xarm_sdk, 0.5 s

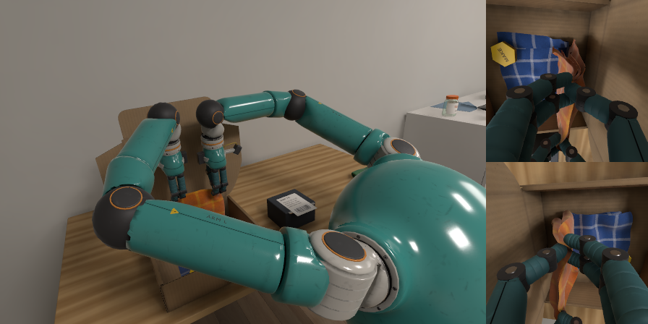R 512 42 976, 14 -7 -99, -89 43 -16, 0, tips 0 -8 144, 12 5 147, -12 4 147. L 568 143 988, 15 -7 -99, 88 -44 16, 0, tips 0 6 142, 12 -2 146, -12 4 142. Base. Camera -5 559 1362, 57 -72 -39, -80 -59 -9
right.set_servo_cartesian([512.2, 41.7, 975.8, -171.0, -0.2, -115.8])
right.set_gripper_position(0)
right.move_thumb(0.0, -8.4, 144.4)
right.move_index(11.5, 4.5, 147.3)
right.move_middle(-11.5, 4.4, 147.2)
left.set_servo_cartesian([568.1, 143.2, 988.1, 170.7, -0.1, 63.5])
left.set_gripper_position(0)
left.move_thumb(0.0, 5.6, 141.7)
left.move_index(11.5, -1.7, 145.8)
left.move_middle(-11.5, 3.7, 142.2)
base.move(0.0, 0.0, 0.0)

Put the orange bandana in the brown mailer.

right.set_servo_cartesian([495.0, 50.1, 945.6, -173.3, -0.1, -115.8])
right.move_thumb(0.0, 17.3, 129.0)
right.move_index(11.5, -18.7, 134.2)
right.move_middle(-11.5, -18.4, 134.2)
left.set_servo_cartesian([549.3, 153.3, 954.3, 173.1, 0.2, 63.6])
left.move_thumb(0.0, -12.8, 130.7)
left.move_index(11.5, 19.0, 133.8)
left.move_middle(-11.5, 14.0, 135.9)
base.move(0.0, -0.1, 0.0)
